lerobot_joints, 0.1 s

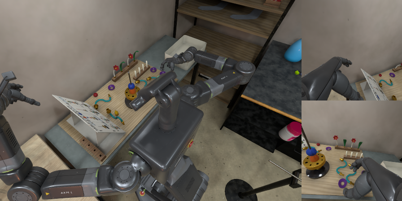R joints 86 120 -88 124 99 -44 27, 297 -453 1080, 13 41 -90, 95 -30 0, 61, tips 15 9 124, 24 85 126, 6 84 125, -10 40 66, -21 39 60. L joints 92 44 -31 90 74 -99 45, 501 246 1386, 16 -44 -88, -99 -3 -16, 96, tips 15 12 123, 23 -106 124, 6 -106 125, -10 -40 66, -22 -39 60. Torso joints 367. Base. Camera -155 250 1876, 39 -45 -80, -79 -61 -4
{"right_j1.pos": 86.1, "right_j2.pos": 120.0, "right_j3.pos": -87.5, "right_j4.pos": 124.4, "right_j5.pos": 98.5, "right_j6.pos": -44.4, "right_j7.pos": 27.4, "right_grip.pos": 64, "right_thumb_x.pos": 15.1, "right_thumb_y.pos": 8.8, "right_thumb_z.pos": 124.4, "right_index_x.pos": 23.8, "right_index_y.pos": 85.2, "right_index_z.pos": 125.6, "right_middle_x.pos": 6.2, "right_middle_y.pos": 84.4, "right_middle_z.pos": 124.9, "right_ring_x.pos": -9.6, "right_ring_y.pos": 40.1, "right_ring_z.pos": 65.5, "right_little_x.pos": -21.4, "right_little_y.pos": 39.1, "right_little_z.pos": 59.6, "left_j1.pos": 91.9, "left_j2.pos": 44.1, "left_j3.pos": -31.4, "left_j4.pos": 90.1, "left_j5.pos": 74.3, "left_j6.pos": -99.1, "left_j7.pos": 45.5, "left_grip.pos": 100, "left_thumb_x.pos": 15.1, "left_thumb_y.pos": 12.3, "left_thumb_z.pos": 123.0, "left_index_x.pos": 23.2, "left_index_y.pos": -105.6, "left_index_z.pos": 124.3, "left_middle_x.pos": 5.9, "left_middle_y.pos": -106.2, "left_middle_z.pos": 125.3, "left_ring_x.pos": -10.2, "left_ring_y.pos": -40.2, "left_ring_z.pos": 66.3, "left_little_x.pos": -21.7, "left_little_y.pos": -39.0, "left_little_z.pos": 60.1, "t1.pos": 367.4, "forward.pos": 0.0, "left.pos": 0.0, "turn_left.pos": 0.0}

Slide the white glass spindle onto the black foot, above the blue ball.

{"right_j1.pos": 89.6, "right_j2.pos": 121.6, "right_j3.pos": -93.8, "right_j4.pos": 115.8, "right_j5.pos": 106.7, "right_j6.pos": -45.5, "right_j7.pos": 10.7, "right_grip.pos": 64, "right_thumb_x.pos": 15.1, "right_thumb_y.pos": 8.8, "right_thumb_z.pos": 124.3, "right_index_x.pos": 23.7, "right_index_y.pos": 85.8, "right_index_z.pos": 124.8, "right_middle_x.pos": 6.2, "right_middle_y.pos": 84.6, "right_middle_z.pos": 124.9, "right_ring_x.pos": -9.6, "right_ring_y.pos": 40.1, "right_ring_z.pos": 65.1, "right_little_x.pos": -20.9, "right_little_y.pos": 39.1, "right_little_z.pos": 59.1, "left_j1.pos": 91.7, "left_j2.pos": 44.2, "left_j3.pos": -31.4, "left_j4.pos": 90.3, "left_j5.pos": 74.2, "left_j6.pos": -98.9, "left_j7.pos": 45.5, "left_grip.pos": 100, "left_thumb_x.pos": 15.0, "left_thumb_y.pos": 12.0, "left_thumb_z.pos": 123.1, "left_index_x.pos": 23.1, "left_index_y.pos": -105.6, "left_index_z.pos": 124.2, "left_middle_x.pos": 6.0, "left_middle_y.pos": -106.2, "left_middle_z.pos": 125.3, "left_ring_x.pos": -10.2, "left_ring_y.pos": -40.4, "left_ring_z.pos": 66.6, "left_little_x.pos": -21.4, "left_little_y.pos": -39.0, "left_little_z.pos": 60.1, "t1.pos": 369.1, "forward.pos": 0.0, "left.pos": -0.1, "turn_left.pos": 0.0}
